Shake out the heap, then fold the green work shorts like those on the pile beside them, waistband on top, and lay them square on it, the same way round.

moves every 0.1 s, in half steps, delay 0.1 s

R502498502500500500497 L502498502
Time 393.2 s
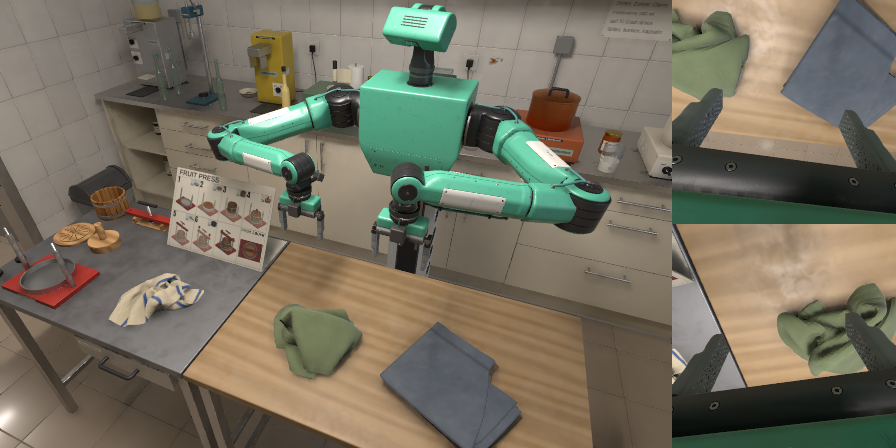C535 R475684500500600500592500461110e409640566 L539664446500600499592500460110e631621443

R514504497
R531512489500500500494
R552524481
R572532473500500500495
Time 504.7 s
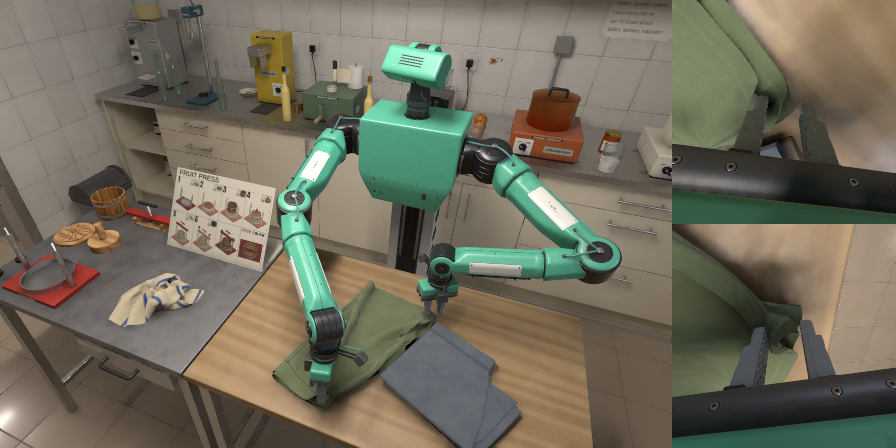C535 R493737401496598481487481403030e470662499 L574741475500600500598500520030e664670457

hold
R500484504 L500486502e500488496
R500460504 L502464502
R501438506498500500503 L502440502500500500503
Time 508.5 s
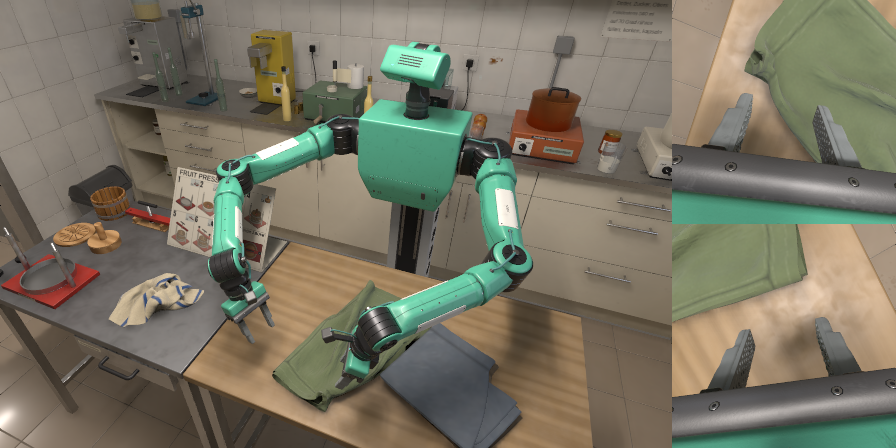C535 R452719435533592481434508425057e420657538 L504719405464592514518492598057e604666446

hold
L502500502
R502508502e503514494 L502508502e492506501
R502524502e503530494 L502524502e492524501
R502540502e503544494 L502538500e492540501
R502542500e503546494 L502542500e490546501
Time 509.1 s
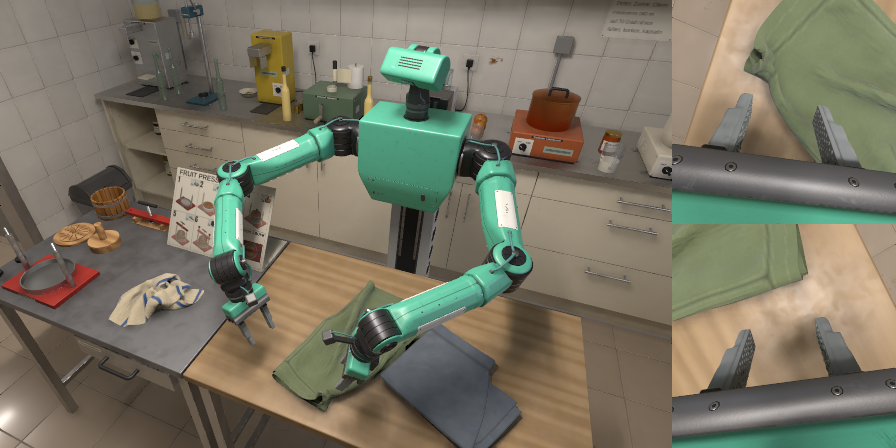C535 R452722435533592481434508425057e420660538 L504722405464592514518492598057e604668446

R502532502e503540494 L502532502e492538501
R502514502 L502516502
hold
hold
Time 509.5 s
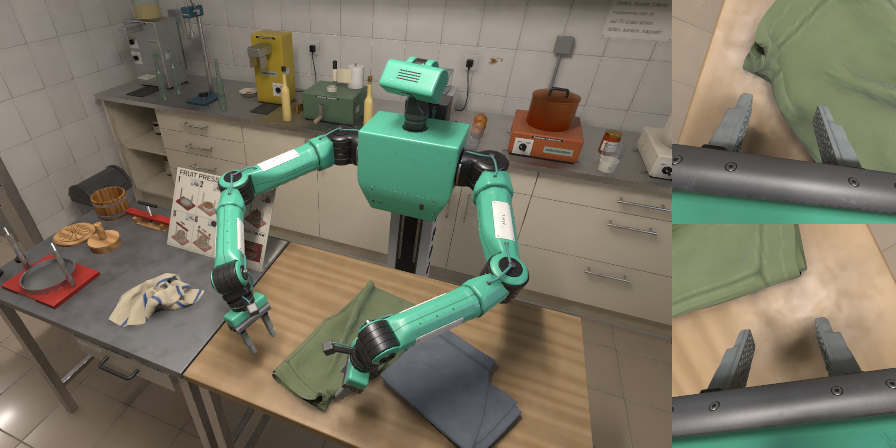C535 R452729434533592481434508425057e420667538 L504729405464592514518492598057e604675446

hold
hold
R511500489 L491498495
R520500476500498500500 L481498488500502500497
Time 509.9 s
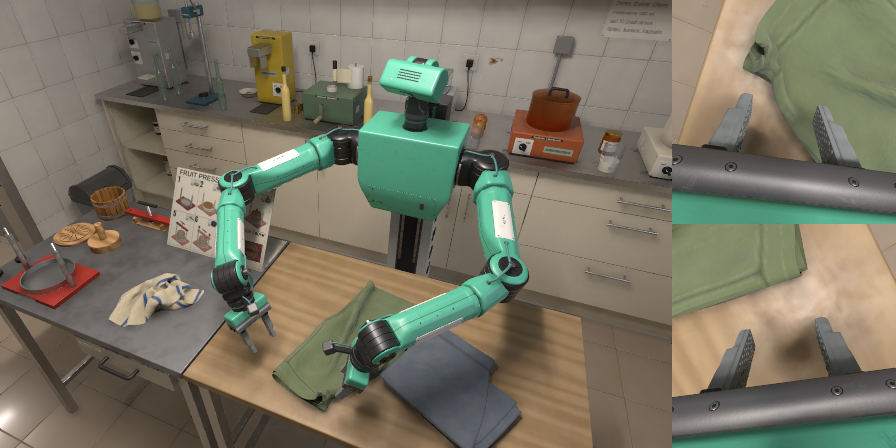C535 R452729434533592481434508425057e420667538 L504729405464592514518492598057e604675446

R529502463500496500500 L472502483500504500500
R532504457500494500497 L468504479500504500500
R532506459500494500500 L466506481500504500500
R531508465500494500500 L470508485500504500497
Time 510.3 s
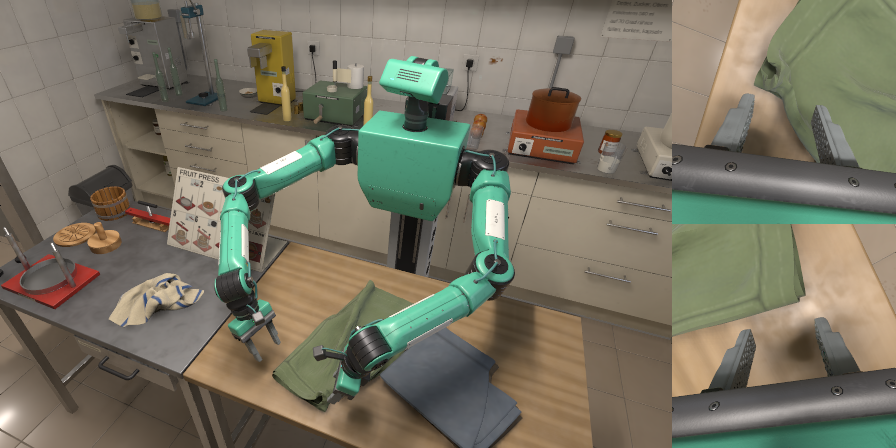C535 R458730426534592482437508423054e428668528 L498730400465592515520491598054e590674448

R526510474498494500500 L477512492
R520514482498494500500 L484514498498502500500
R517520490 L488520503
R518530494 L491530507
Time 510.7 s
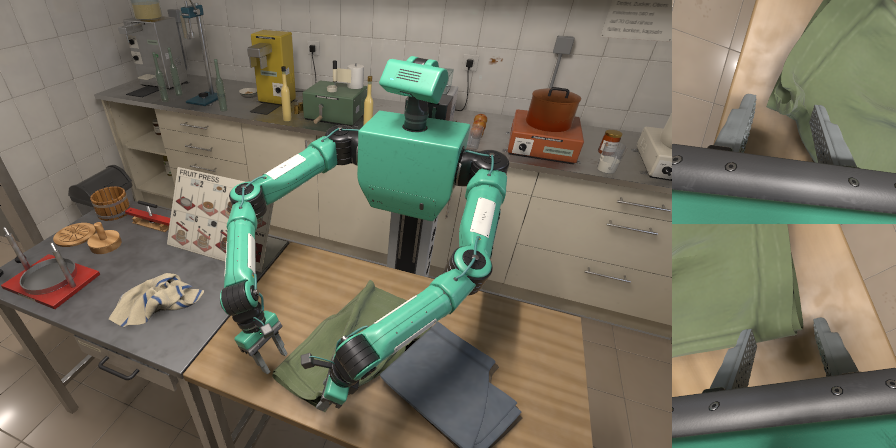C535 R462733421535592483440508420054e433670523 L493732398465592516522491597051e583674451

R512542497 L493542509
R510548499 L495548509
R506542499 L497540506
R504530502 L501530506
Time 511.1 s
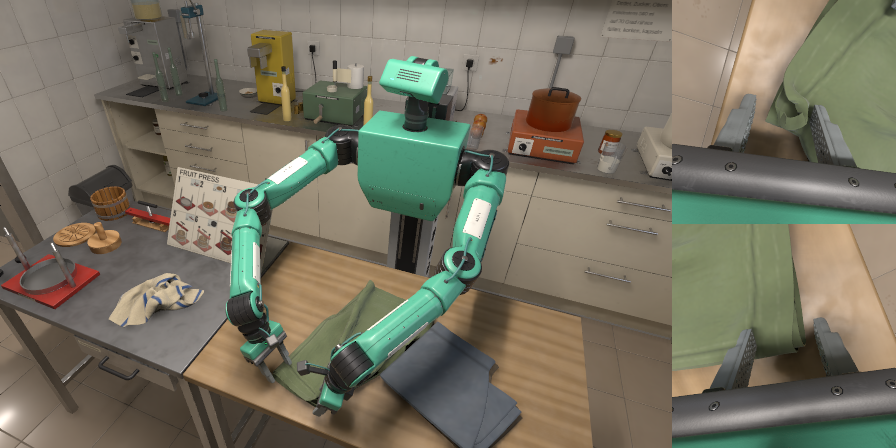C535 R465741420535592483440508420054e436674521 L491741399465592516522492597051e578677454

R502514502 L503514506
L504508504
R500508502
hold
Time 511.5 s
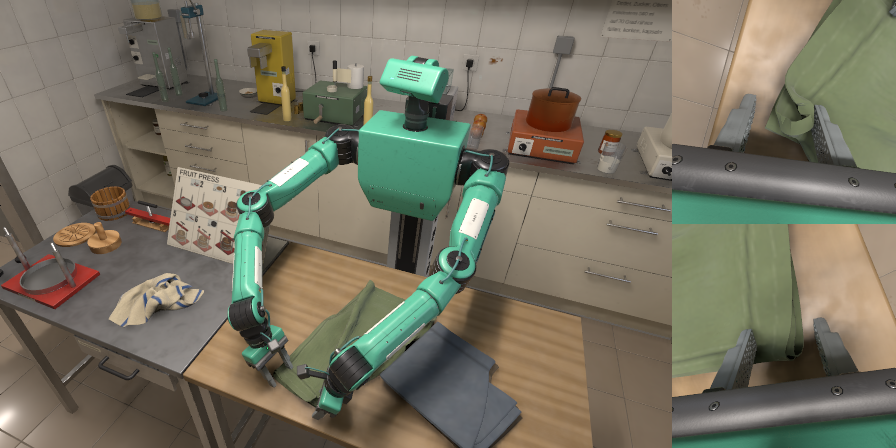C535 R465744419535592483440508420054e437676520 L490744399465592516522492597051e575679455

hold
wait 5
R502508504500500502493 L505508506502500500493
hold
R503508506500500502493 L505508510500500500493
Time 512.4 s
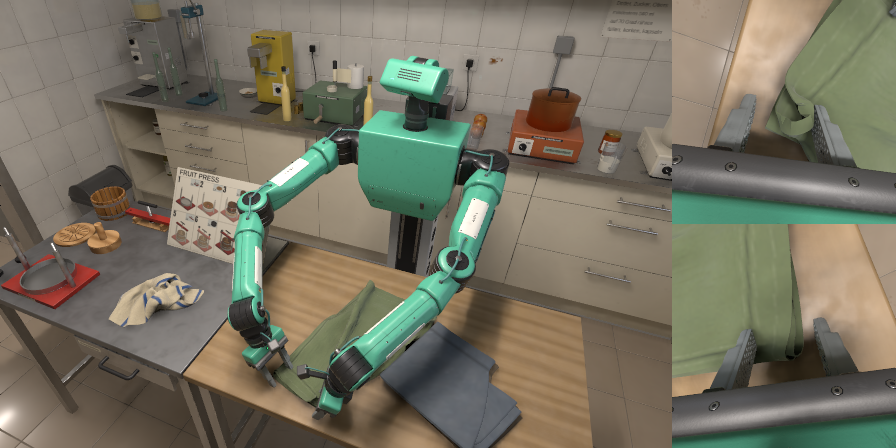C535 R465744420535592483440508420048e437676521 L490744399465592516522492597045e575679455

R503508506
R503508506500500502493 L505508508500500498493
R503508506 L503508508
R503510506500500502493 L503508508500500500493
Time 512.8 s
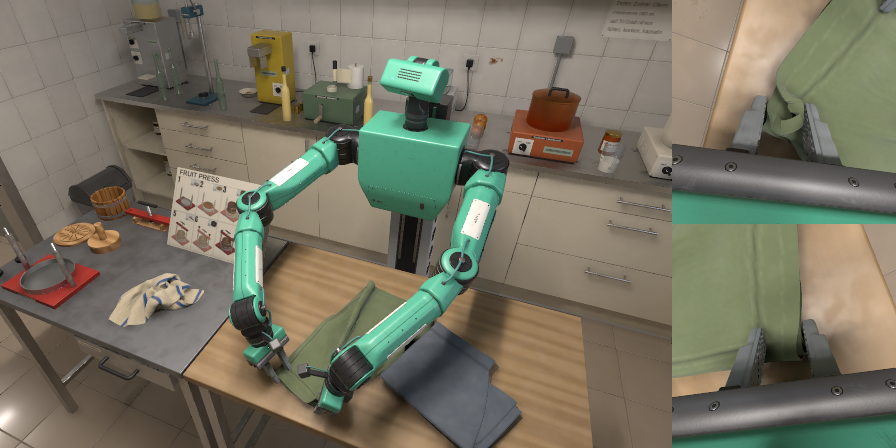C535 R466744420535592483440508420035e436676521 L490744401465592516523491597032e577679455

hold
R503510506500500500493 L505508506500500500493
R503510508 L505508508
R503510506500500502493 L505510506498500498493
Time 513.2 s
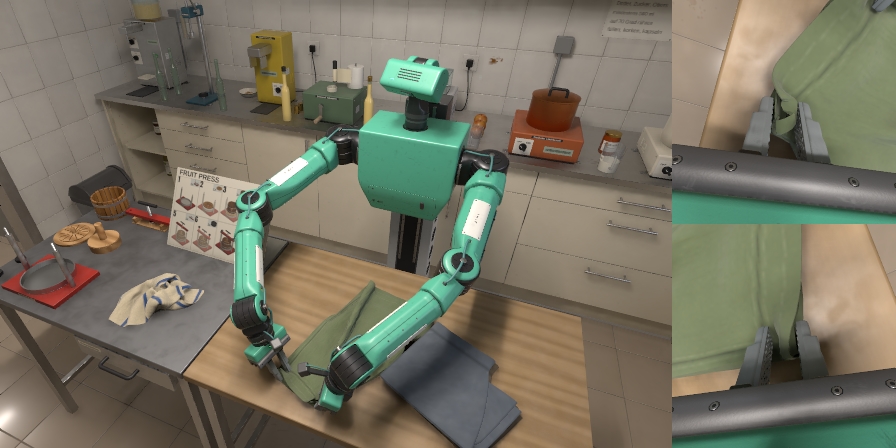C535 R466744421535592483440508420023e436676522 L490744402465592517523491597020e579680454

R505510508 L505508508
R503512506500500502493 L505510508500500500495
R503510508
R503512506502500500496 L505510506500500500496
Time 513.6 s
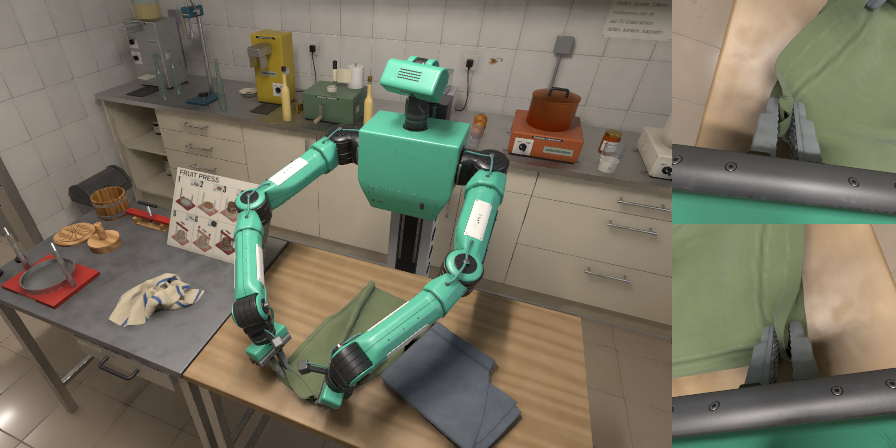C535 R467744422535592483440508420012e435676522 L491744403465592516523492597011e581680453

hold
L504510504500500498497
R500512504500498502496
hold
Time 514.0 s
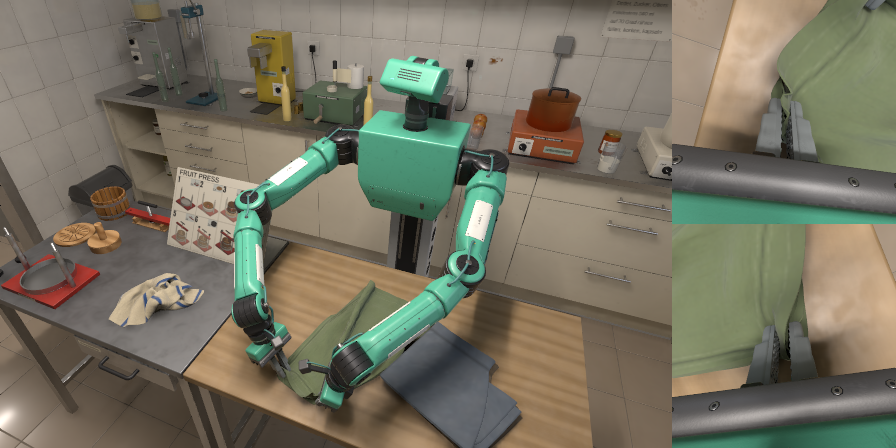C535 R467744422535592483440508420011e435676522 L490744403464592516523492597006e581680453

R501512506502500502500
hold
R500512504502500502497
R501510506502500502504
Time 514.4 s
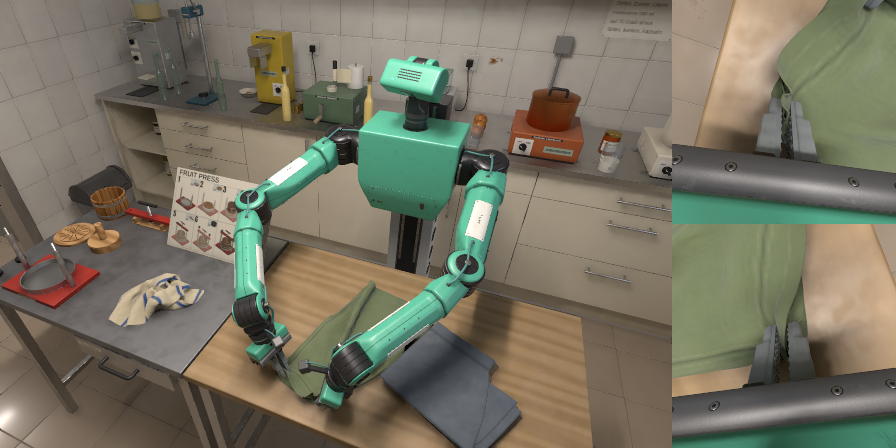C535 R467744422535592483440508420007e435676522 L490744403465592516523492597006e581680453

R503502508502500502504 L507500505
R505490510500500502500 L509490507
R507474509498500502504 L511474509498502500500
R507458511498502502500 L511458511496504500500
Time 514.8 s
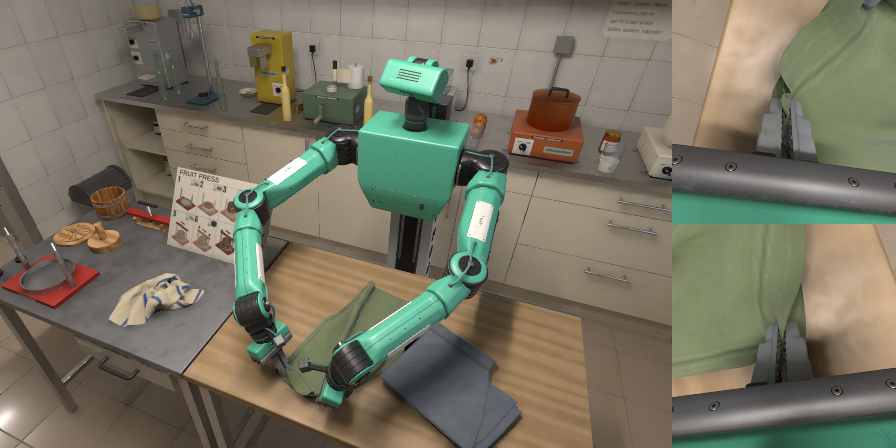C535 R467743422534592483440507420005e434675523 L491743403465592516523492597006e583680453

R507452513498502502504 L511450513496504500500
R507452513498502502500 L511450513496504500500
R507452509 L509454511
R509454509498500502500 L509456509498504500500
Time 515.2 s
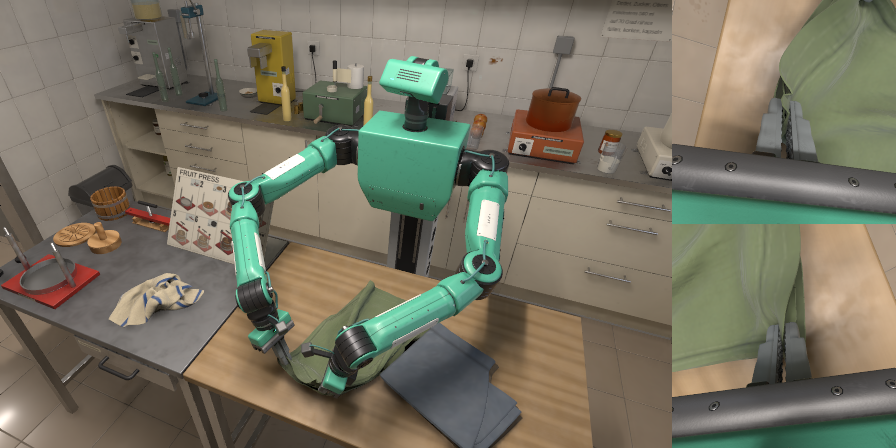C535 R469732425533593481439505421004e430669526 L493732406465593514526495596006e591675449

R507464507496500502500 L509464507
R503474508 L507474507498502500500
R503486506
hold
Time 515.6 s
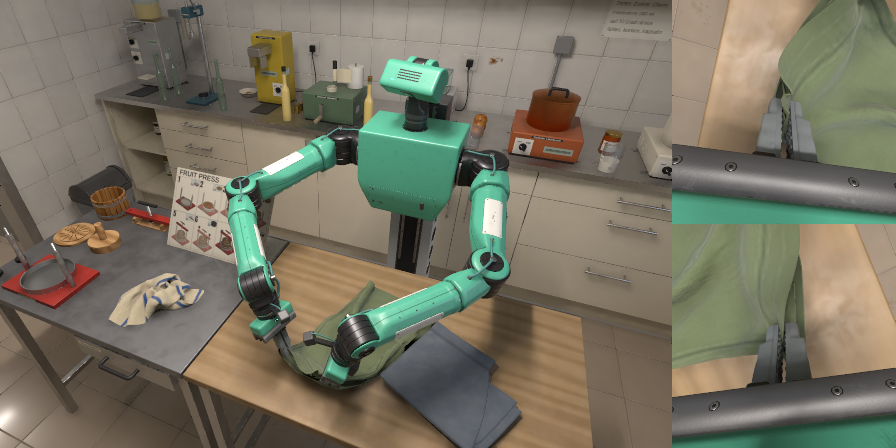C535 R470727426532593479439503421004e428667528 L494726407465593514528496596006e593673447

hold
hold
hold
R507484509 L509482511498502502500
R512468519 L518468518
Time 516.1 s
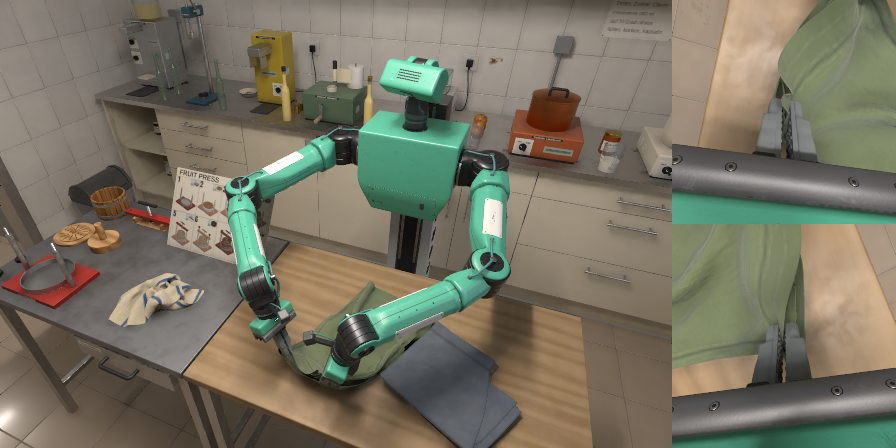C535 R470727426532593479439503421004e428667528 L494727407465593514528496596006e593673447

R519452530498500502500 L527452528498504500500
R524446538e480466522 L532446537498506500500
R526446544498500502500e480466522 L534444543498508500500
R526446546498500502500 L536448543498506500500
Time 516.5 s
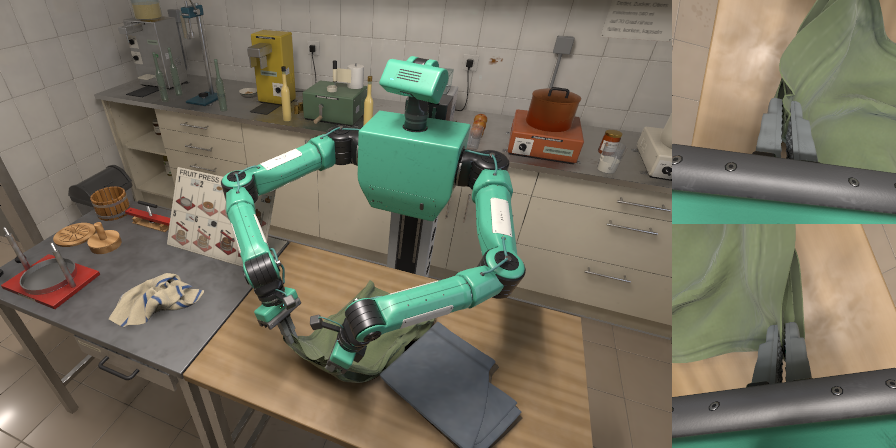C535 R473719431531593478439502421005e424662531 L498718412464593513530498595006e602670445

R529452548 L536452543498506500500
R529456548500500502500 L536456545498506500500
R533460549 L539460549500506500500
R535460553500498500500 L539460553500506498500
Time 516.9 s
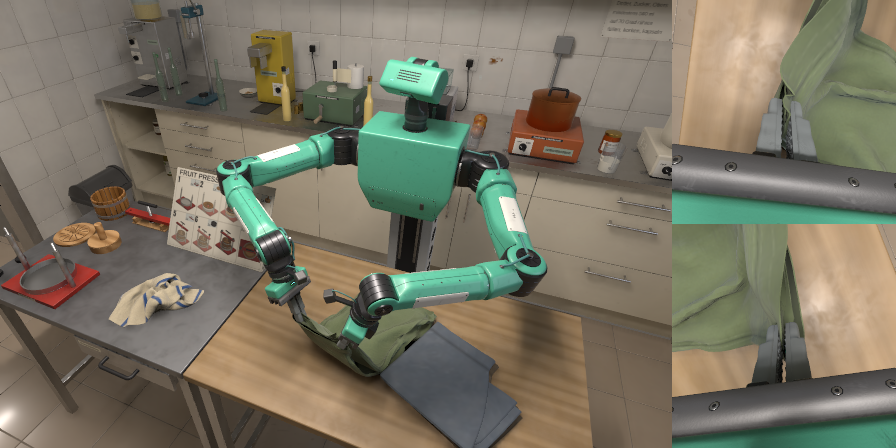C535 R479709441530593477439500421005e420656537 L505708421464593513534500594006e613667443

R537460557 L541460554502506498500
R538462559 L541462556502506498500
R540466559 L542468558500506500500
R540472561500498500500 L542472558500508500500
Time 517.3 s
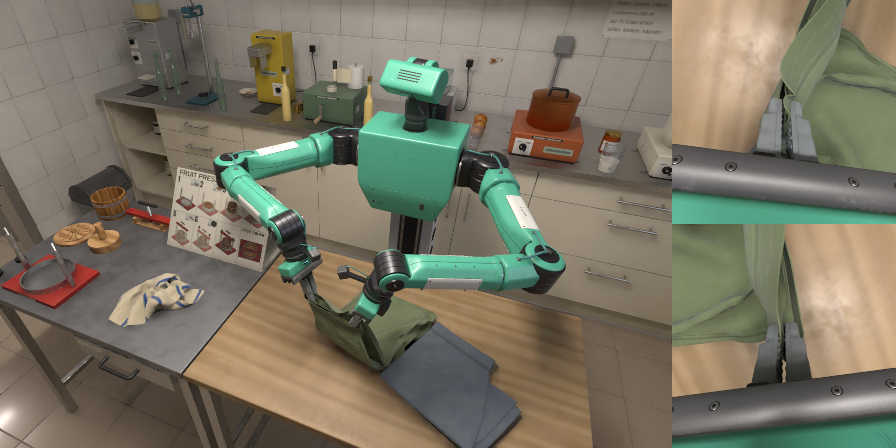C535 R487701452530592477440500420004e417652541 L513701432465593515538500593006e622664443

R542480560 L544480560
R540488561 L542488560502506498500
R540494561502498502500e495492509 L544496562500508498500
R542498560e498490504 L544500562500508498500
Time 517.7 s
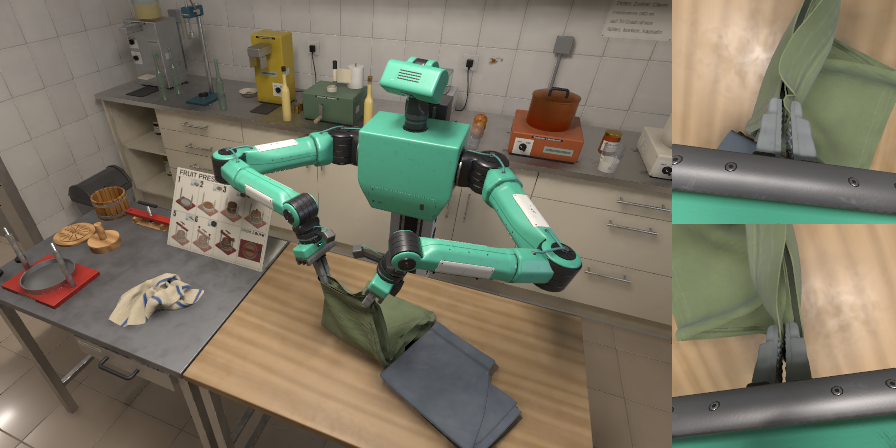C535 R495697464530592477440500420004e415650545 L521697445465592516542500591006e631664444

R542502560500498500500e500492504 L546502564500506500500
R542506560500498500500 L546504564502506500500
R542506560 L544504562502508498500
R542506558502498500500 L542506562500508498500
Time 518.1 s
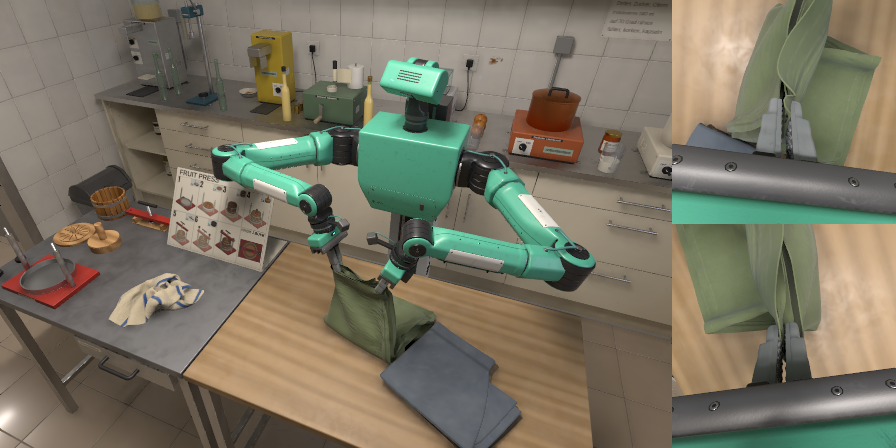C535 R504698476530593477442499419004e414649547 L530697457466592517546500589006e640665445

R540510559 L542510560500508500500
R537514557500498500500 L540514559500506500500e535506511
R537522555 L537524557502506498500e529504509
R537532553500498500500 L537532555500508498500e527514512
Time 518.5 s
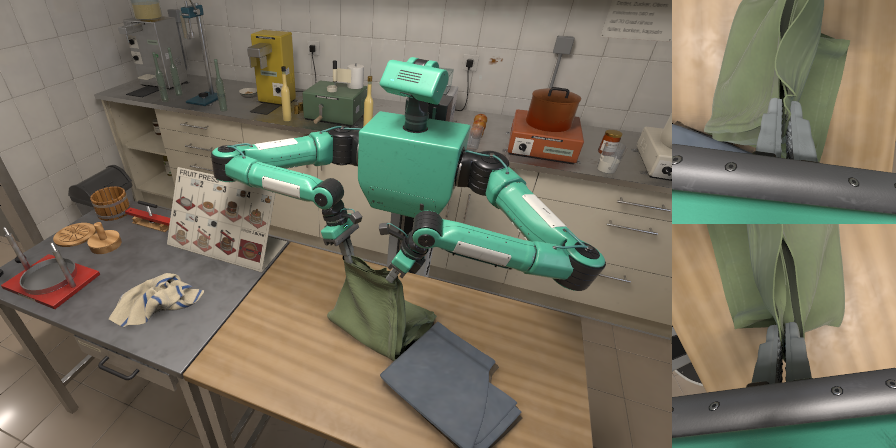C535 R513700489531593478442500418004e415649546 L540700471467592519551501586005e649666448

R535542553 L537542551500508500500e527522514
R535546551500498500500 L535546549500508500500
R535550549 L533548549500508500500
R530548545500498500500 L531548547500508500500
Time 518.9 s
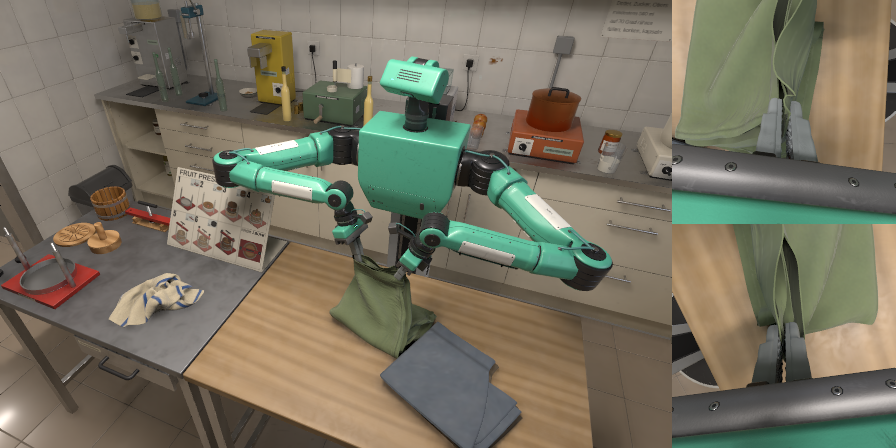C535 R521710500531593478443500418004e416655542 L547710482468593521555500583005e655671451

R528550544 L530550545500508498500
R528552542500496500500 L530552541500508498500
R528556542e512540483 L528554540500508500500
R526556540500498500500 L526556540500510500500
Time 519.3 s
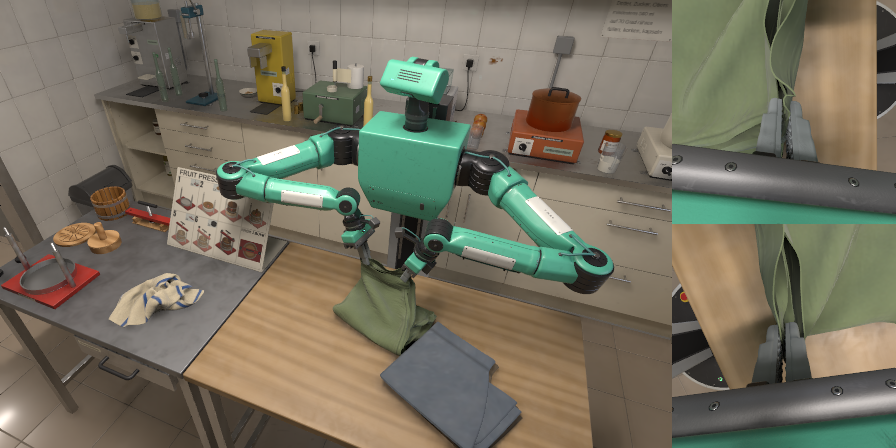C535 R527721509531593479445500416004e419664538 L553721491470593522560500580005e660677454

R523558536500498500500 L523558536500514500500
R521558534500496500500 L521558534500516500500
R517546527500496500500 L516546525500512500500
R510532517 L512532517500510500500
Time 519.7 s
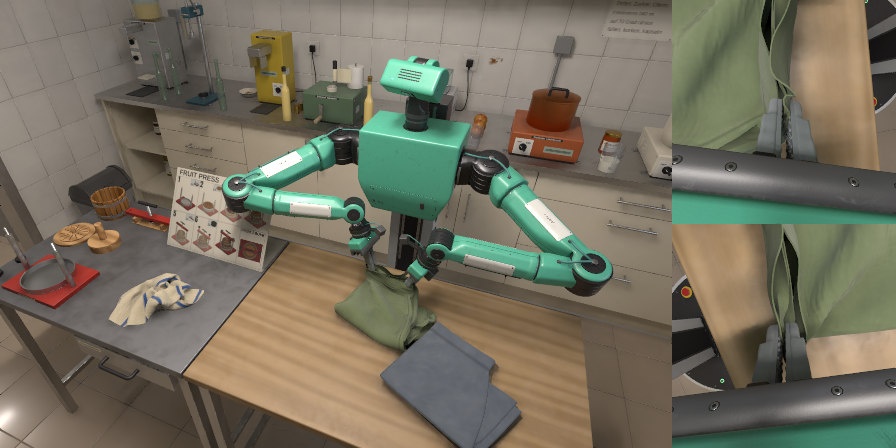C535 R531732515532593480447500415005e422673537 L558732497472593525567500575005e662681457

R505516510500498500500 L507516509
hold
hold
hold
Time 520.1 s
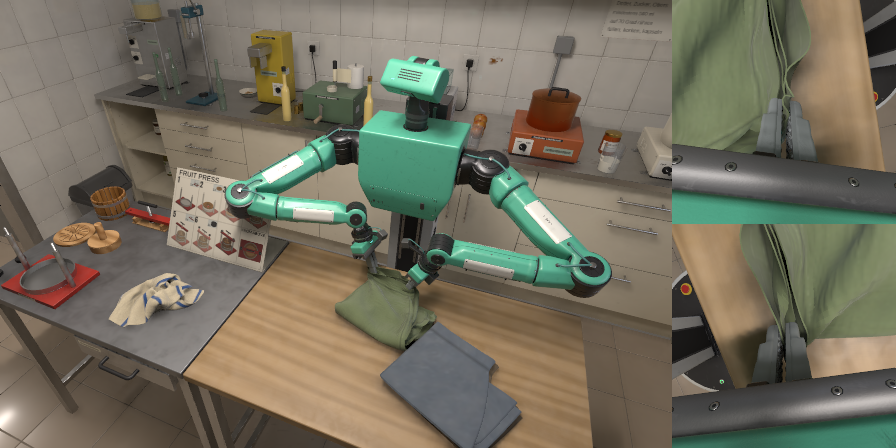C535 R533737517532593480448500415005e423677537 L559736499473592526570500572005e663684458

hold
hold
L498500502
L496500502
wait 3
R500498502
Re500490500 Le498492498
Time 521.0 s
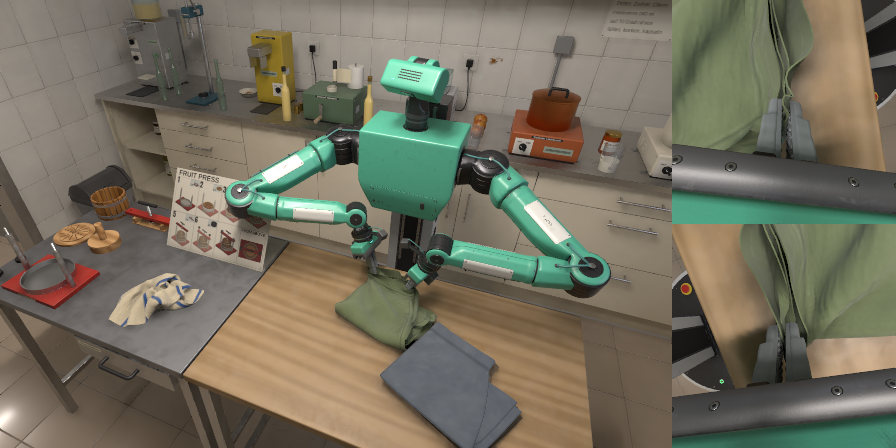C535 R533737517532593480448500415005e423677537 L559736499473593526570500572005e662684458

R500500502e500488502 L500500502e498486500
Re500488504 Le498484502
Re501488508 Le499484506
Re501486510 Le499482506
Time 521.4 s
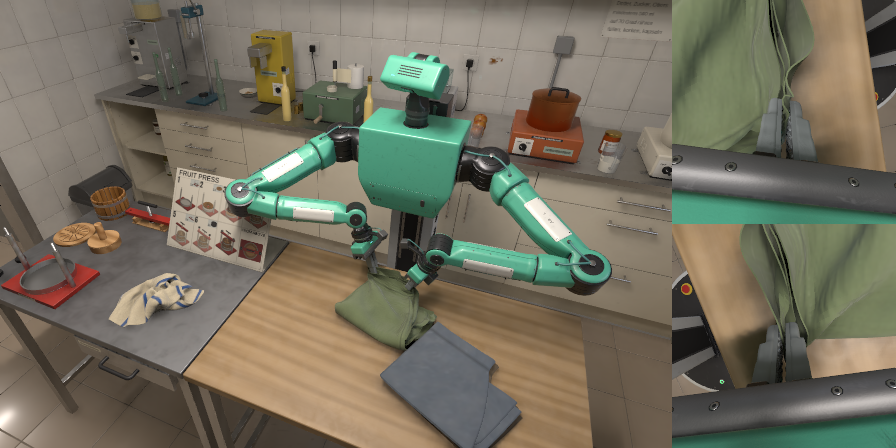C535 R533737517532593480448500415005e423675537 L559736499473593526570500572005e662681458

Re501484510 Le499478506
Re501484510 Le499480506
Re503482510 Le499478506
Re503482510 Le499478506
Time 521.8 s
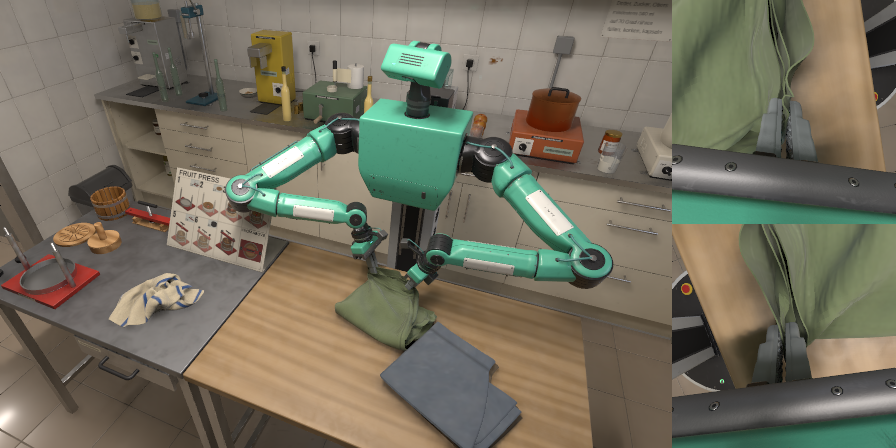C535 R533737517532593480448500415005e424672538 L559736499473593526570500572005e663677459

R500498504e503484508 Le499480506
Re503486506 L500498502e498484504
Re500488504 Le498488502
L500496502
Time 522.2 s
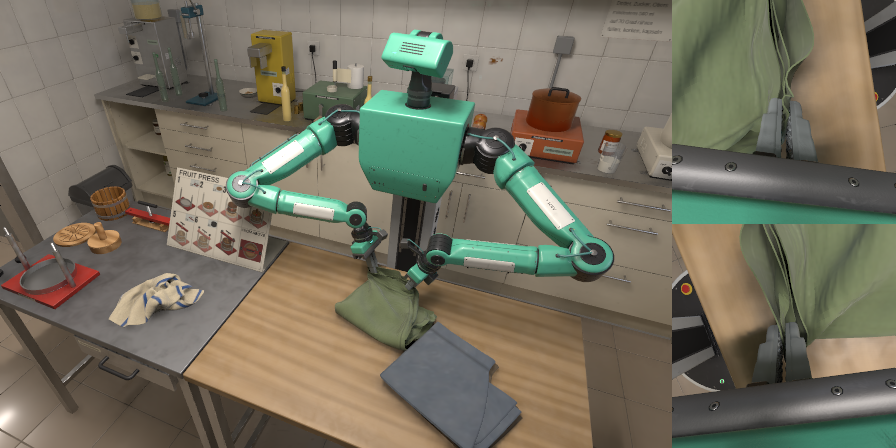C535 R533737517532593480448500415005e425669540 L559736499473593526570500572005e662673461

hold
hold
hold
hold
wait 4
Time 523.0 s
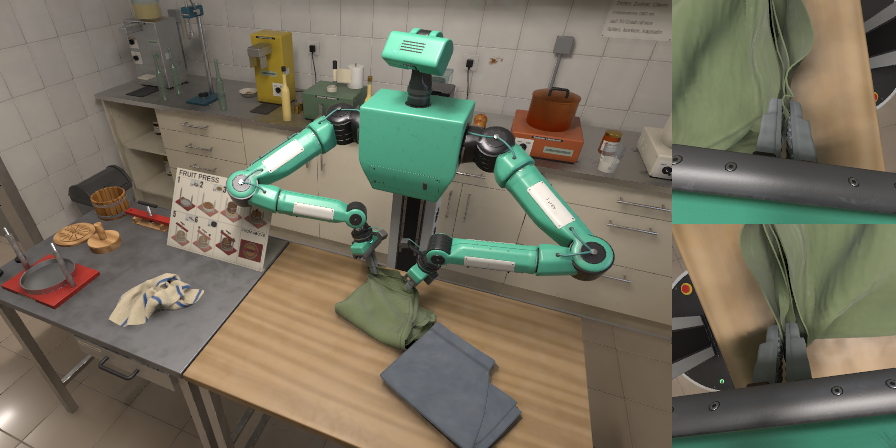C535 R533737517532593480448500415005e425669540 L559736499473593526570500572005e662672461

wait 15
R500500502496500502500 L502502502496500502500
R498502502492500505500 L502504502492500505500
R498504504489500509500 L502504504489498507500
R499506506487502511500 L502506504487498509500
R499506506485502511500 L504508504485496509500
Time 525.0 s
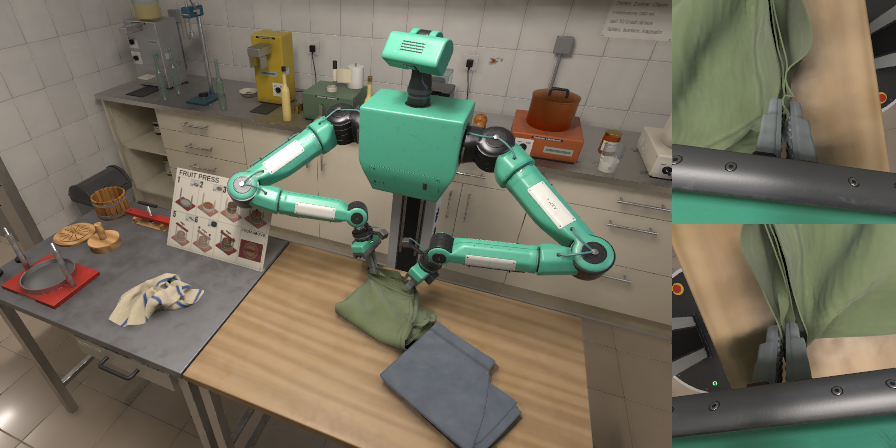C535 R532737517529593476448494415005e426671540 L559737499470593522569506572005e664673462

R501506506483500512500 L504508502483496510500
R498506504483500512500 L504508502483496510500
R498506504485502509500 L502506502485498509500
R498502504489502507500 L502504500487498509500
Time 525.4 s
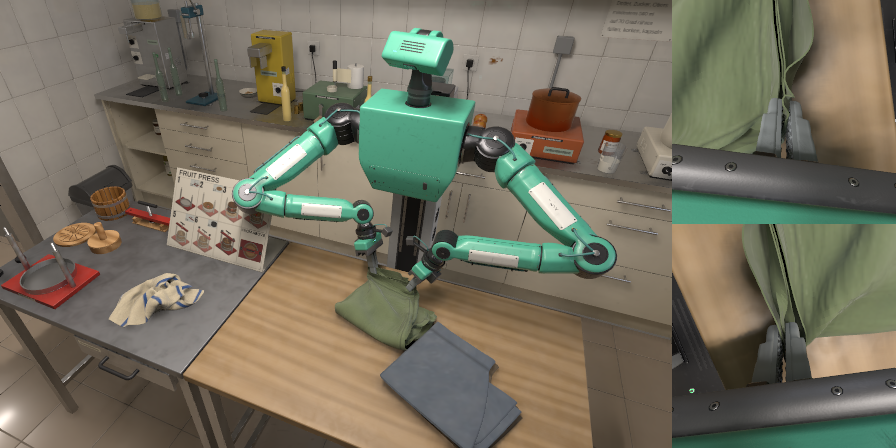C535 R532739518521591465448480417005e429676539 L559739499462592511566519572005e668675466

R498502504493502507500 L502502500491498507500
L502502500494498503500
R498500504498500502500 L502500500
hold
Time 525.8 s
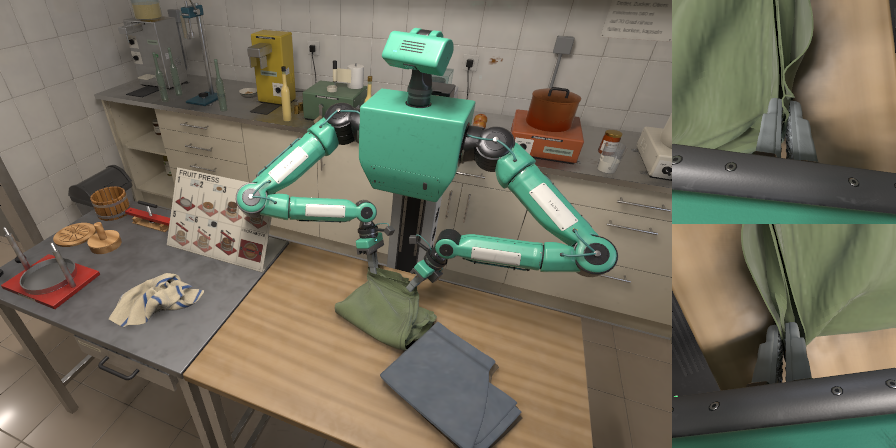C535 R533740518517590459448473419004e431679539 L560740499457590504564527572005e670677468

hold
R501498506500500500512 L504500504500500498511
R503500510500500500524 L507500507500500498523
R503500512 L507500509
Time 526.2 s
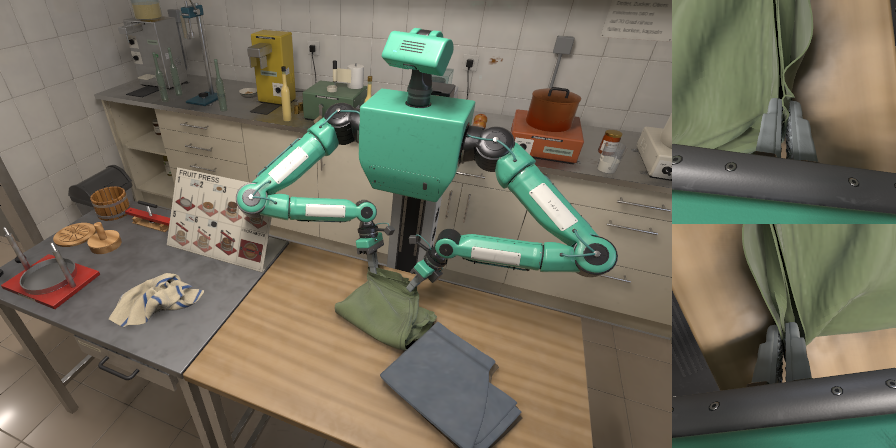C535 R533740518517589459449472419015e431680539 L560740499458590504564527572018e670677468

R505498512500500500504 L507498509
R505498510e510498495 L505498510
R505498508 L505498508
hold
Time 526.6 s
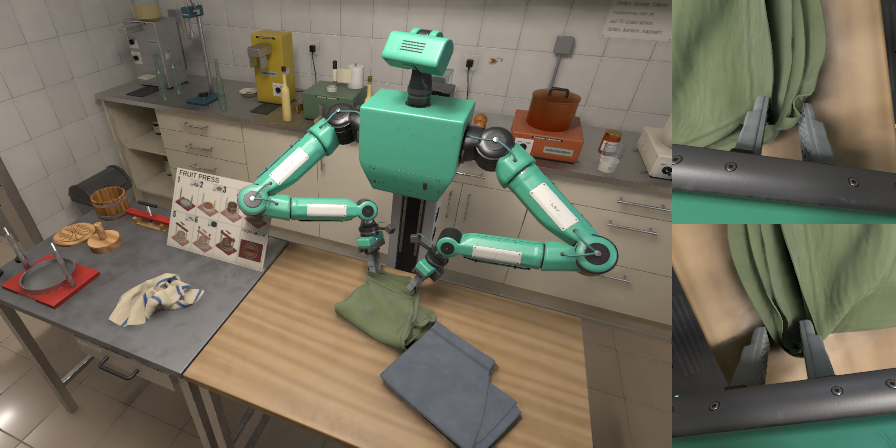C535 R534740520517589459449472419030e432680539 L561740501458591504564527572028e671677469

R500500504 L500500504
hold
hold
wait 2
R505492510506500497500 L507490509504500498500
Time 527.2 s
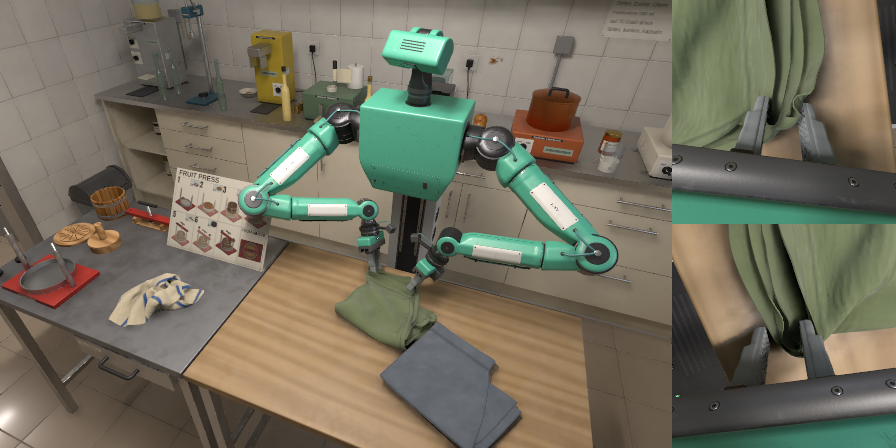C535 R534740521517589459449472419030e432680538 L562740501458591504564527572028e671677469

R508484519512500495500 L512482517509500493500
R510472521515500491500 L516472519515500491500
R510466519517500486500 L514466517517498488503
R505462516519500486500 L511462511519498486500
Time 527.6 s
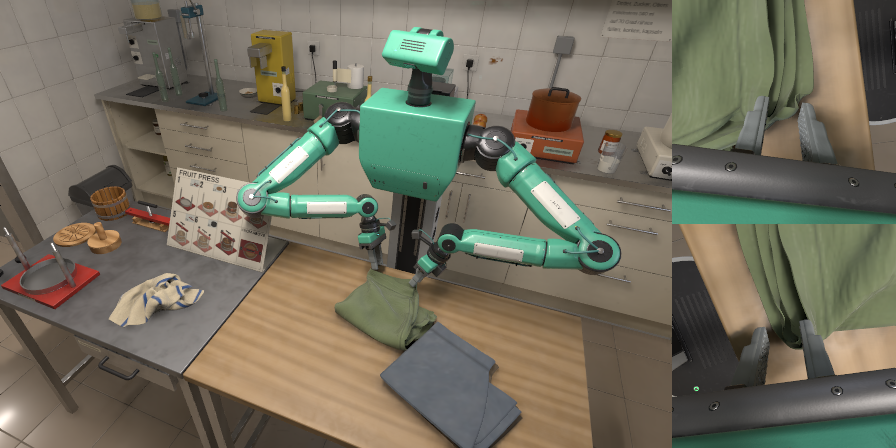C535 R536735524523592468447484416030e431678538 L564735505463592512565516574028e671674468

R499460510519500486503 L509458505519498486504
R494456505519500486500 L504456500519496486500
R492456503519500488500e471446507 L502456496519496488500e488468477
R490464501515500491500e474452506 L499464494515498491500
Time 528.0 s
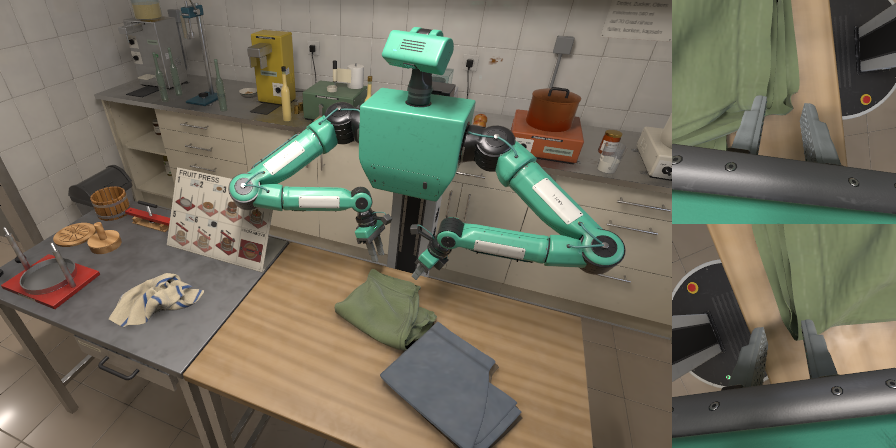C535 R535726525532593481447501415033e425669540 L566726505472593525564499577032e669668463

R492474501509500493500 L499472494511498493500
R496484500506500495500 L500484498
L500494500
hold
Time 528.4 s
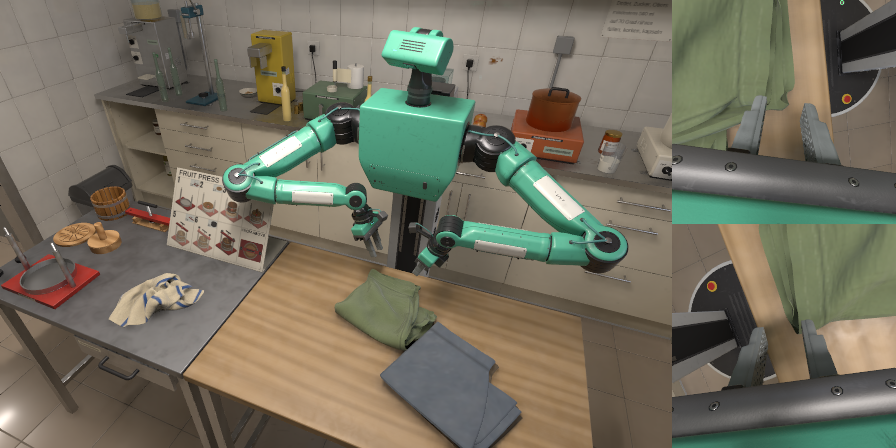C535 R534722525535592486447507416033e423664541 L566722503475592529563493577032e668666462

hold
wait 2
R500500504
R498502504
hold
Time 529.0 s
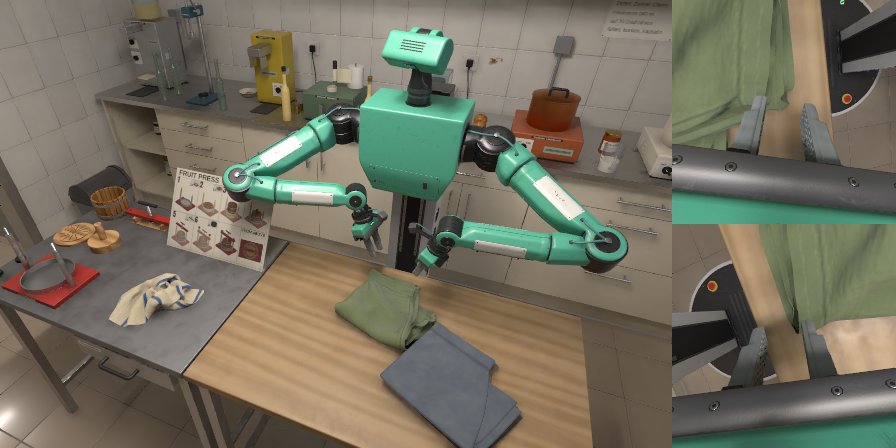C535 R534723525535592486447507416033e422664541 L566723503475592529563493577032e668666462

hold
hold
R485488491498500500503 L498488482500500500503
R468476479498502500506 L498478460498500500506
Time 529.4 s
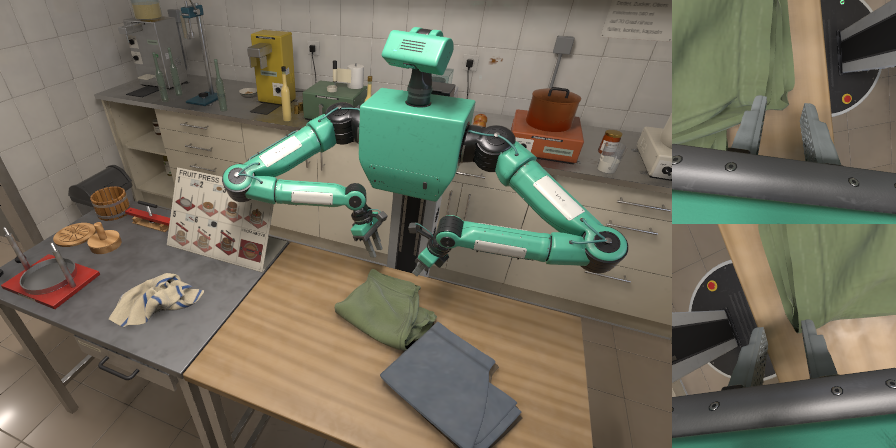C535 R533723525535592486447507416034e422665542 L566722503475592529563493577032e668666462

R450468464498502502500 L496468438
R442464455498500502504e463438538 L495464424498498500504
R437466452e464438544 L490466415498498502500
R439470449498502500504e472444541 L488472415498498502504
